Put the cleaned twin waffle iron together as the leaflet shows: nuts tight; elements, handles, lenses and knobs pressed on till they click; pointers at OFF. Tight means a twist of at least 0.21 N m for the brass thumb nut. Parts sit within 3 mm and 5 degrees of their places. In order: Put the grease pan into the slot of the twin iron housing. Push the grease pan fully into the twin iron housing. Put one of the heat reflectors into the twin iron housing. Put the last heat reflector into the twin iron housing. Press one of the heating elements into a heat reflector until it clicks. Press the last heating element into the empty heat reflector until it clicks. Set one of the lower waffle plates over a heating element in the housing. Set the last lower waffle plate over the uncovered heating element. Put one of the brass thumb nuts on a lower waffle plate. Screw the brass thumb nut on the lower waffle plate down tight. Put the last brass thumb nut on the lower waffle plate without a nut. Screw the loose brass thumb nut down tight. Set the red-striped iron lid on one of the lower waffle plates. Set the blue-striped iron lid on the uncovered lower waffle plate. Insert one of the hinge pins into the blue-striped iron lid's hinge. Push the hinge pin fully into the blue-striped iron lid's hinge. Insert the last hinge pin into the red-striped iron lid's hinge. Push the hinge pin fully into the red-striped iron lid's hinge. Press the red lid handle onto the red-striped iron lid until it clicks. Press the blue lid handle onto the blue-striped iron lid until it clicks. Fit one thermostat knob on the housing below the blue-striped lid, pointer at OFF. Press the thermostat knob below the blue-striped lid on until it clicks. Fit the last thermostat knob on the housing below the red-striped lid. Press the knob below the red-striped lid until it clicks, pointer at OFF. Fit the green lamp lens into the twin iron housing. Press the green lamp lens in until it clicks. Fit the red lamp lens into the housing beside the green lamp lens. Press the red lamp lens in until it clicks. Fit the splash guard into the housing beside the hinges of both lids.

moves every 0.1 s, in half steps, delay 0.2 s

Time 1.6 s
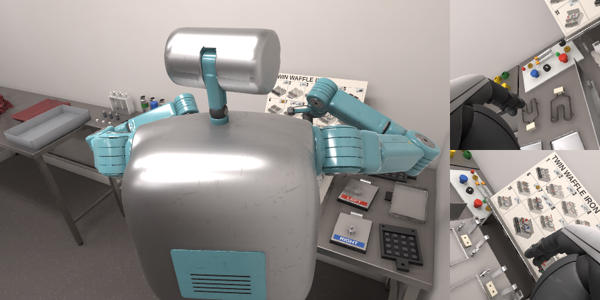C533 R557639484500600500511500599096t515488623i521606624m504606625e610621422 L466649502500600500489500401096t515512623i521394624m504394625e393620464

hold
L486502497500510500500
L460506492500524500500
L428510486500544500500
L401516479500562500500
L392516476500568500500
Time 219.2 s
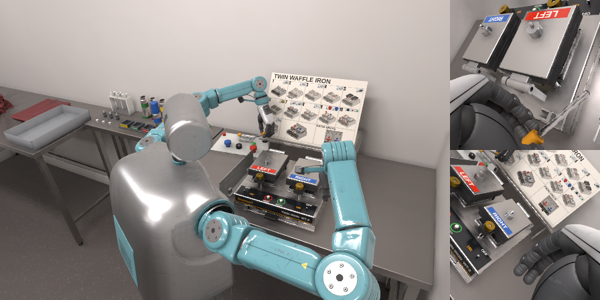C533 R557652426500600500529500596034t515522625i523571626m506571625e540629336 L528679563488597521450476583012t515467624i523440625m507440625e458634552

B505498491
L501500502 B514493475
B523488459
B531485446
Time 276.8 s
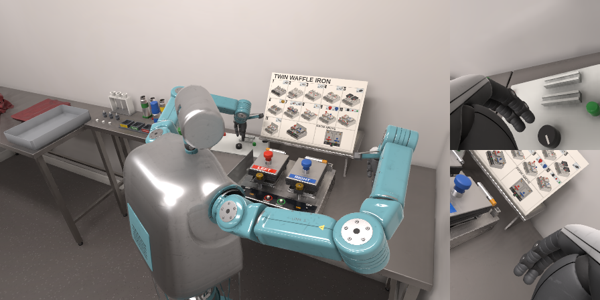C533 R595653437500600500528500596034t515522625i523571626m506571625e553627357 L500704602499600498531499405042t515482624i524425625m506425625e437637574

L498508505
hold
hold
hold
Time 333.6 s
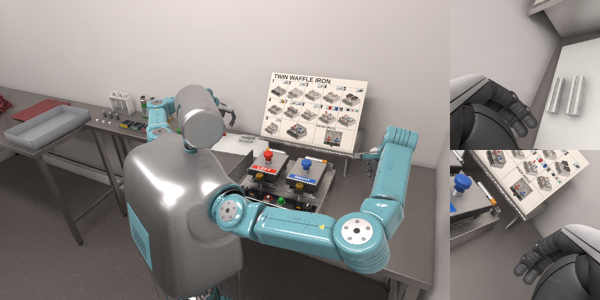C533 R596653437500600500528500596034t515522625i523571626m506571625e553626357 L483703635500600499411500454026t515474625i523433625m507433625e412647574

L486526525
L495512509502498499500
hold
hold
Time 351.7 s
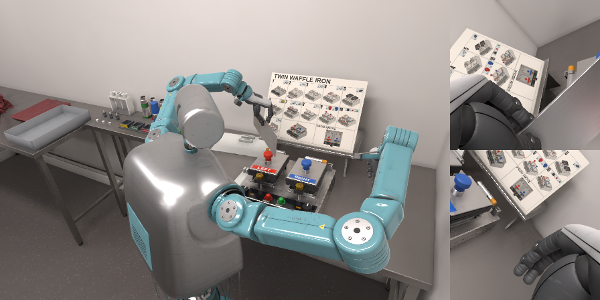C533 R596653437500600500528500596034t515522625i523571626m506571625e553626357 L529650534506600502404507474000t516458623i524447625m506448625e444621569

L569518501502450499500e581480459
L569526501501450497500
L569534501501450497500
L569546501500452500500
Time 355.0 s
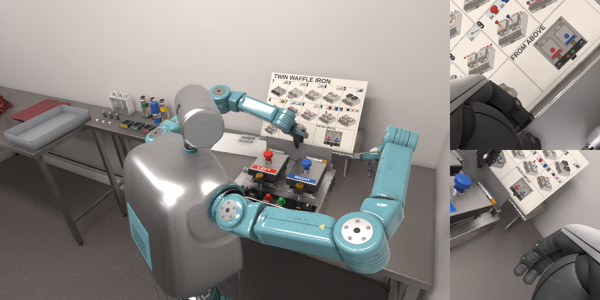C533 R596653437500600500528500596034t515522625i523571626m506571625e553626357 L560681535505599511448512416000t515458624i524447625m506448625e483628548

L500510500
L500510500
L500508500
hold
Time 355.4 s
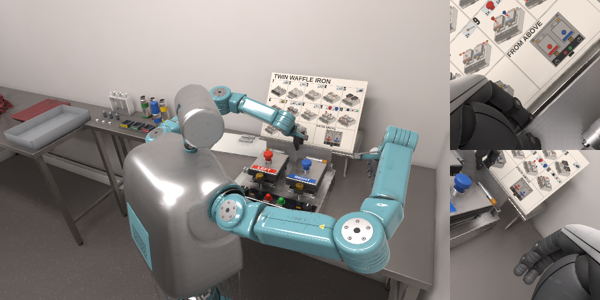C533 R596653437500600500528500596034t515522625i523571626m506571625e553626357 L560684535505599511448512416000t515458624i524447625m506448625e483629548

hold
Lt504461477i495519490m498522486
Lt501485494i498507497m499508496
Lt500501500i500499500m500499500
Lt500501500i500499500
Lt500501500i500498500m500498500
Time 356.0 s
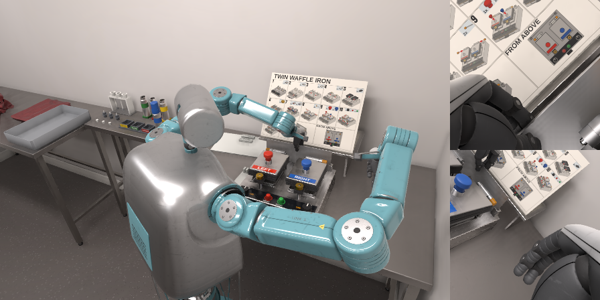C533 R596653437500600500528500596034t515522625i523571626m506571625e553626357 L560684535505599511448512416000t515459624i524447625m506447625e483629548

Lt500501499i500498499m500498499
Lt500506499i500494499m500495499
Lt500511500i500490500m500491500
Lt500509501i500492501
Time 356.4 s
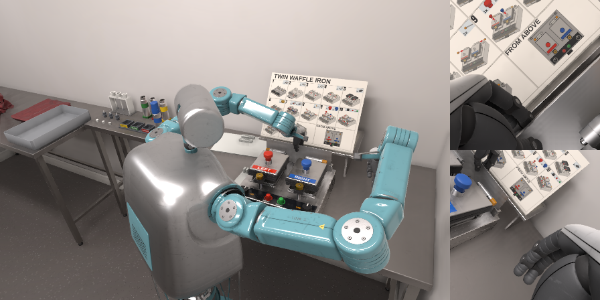C533 R596653437500600500528500596034t515522625i523571626m506571625e553626357 L560684535505599511448512416002t515462624i524444625m506445625e483629548

Lt500504501i500497501m500495501
L500498500m500499500
L500484500i500501500
L498466501
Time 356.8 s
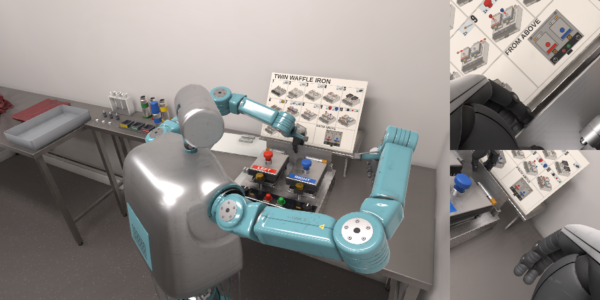C533 R596653437500600500528500596034t515522625i523571626m506571625e553626357 L560684535505599511448512416019t515470624i524436625m506436626e483629548

L498456501e491472499
L499454498
L494452496
L484450493
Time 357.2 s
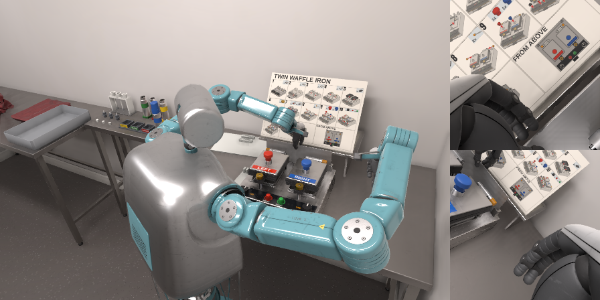C533 R596653437500600500528500596034t515522625i523571626m506571625e553626357 L560677535505599511448512416018t515470624i524437625m506437625e482625548

L455448485
L425444474e459458521
L402450466e449454524
L392456461500500500500e444442516
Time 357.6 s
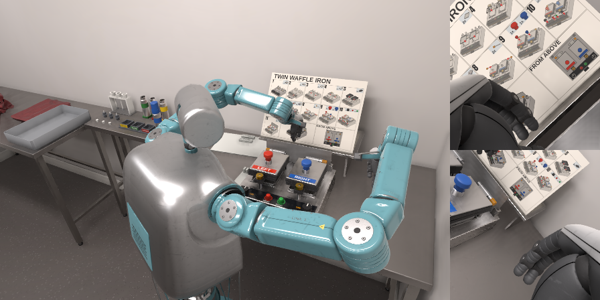C533 R596653437500600500528500596034t515522625i523571626m506571625e553626357 L553666532505599511448512416018t515470624i524437625m506437625e477618550

L387464459e437426504
L385470460e433422494
L398476465e440434489
L415484471e454456492
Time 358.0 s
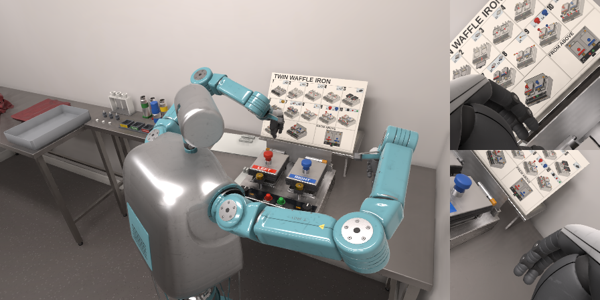C533 R596653437500600500528500596034t515522625i523571626m506571625e553626357 L530657524507599512447513416018t515470624i524437625m506437625e463603552

L442492480e470474495
L468496489e480482493
L485498495
hold
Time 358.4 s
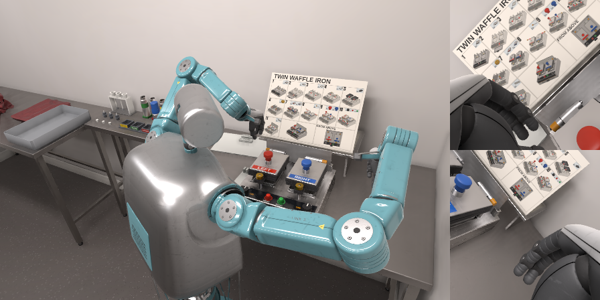C533 R596653437500600500528500596034t515522625i523571626m506571625e553626357 L514654519507599512448513416018t515470624i524437625m506437625e456596550

hold
hold
hold
hold
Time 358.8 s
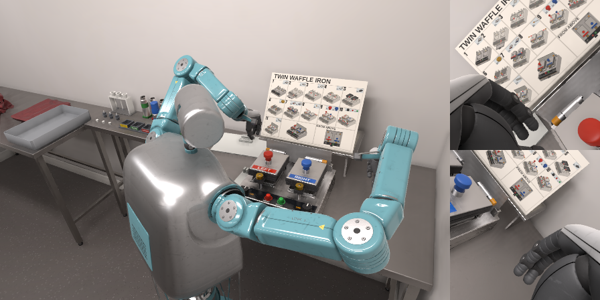C533 R596653437500600500528500596034t515522625i523571626m506571625e553626357 L513654518506599511448513416018t515470624i524437625m506437625e455596550

hold
hold
hold
hold
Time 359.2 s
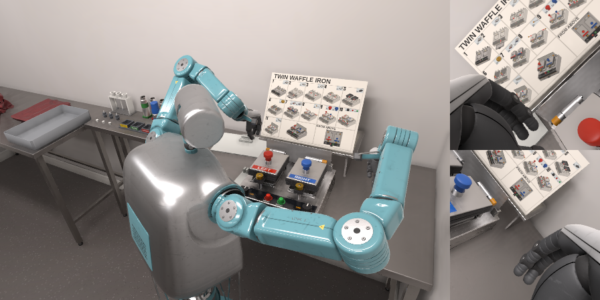C533 R596653437500600500528500596034t515522625i523571626m506571625e553626357 L513654518506599511448513416018t515470624i524437625m506437625e455596550

hold
hold
hold
hold
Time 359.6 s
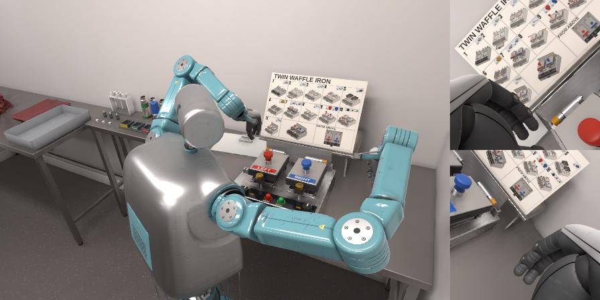C533 R596653437500600500528500596034t515522625i523571626m506571625e553626357 L513654518506599511448513416018t515470624i524437625m506437625e455596550

done
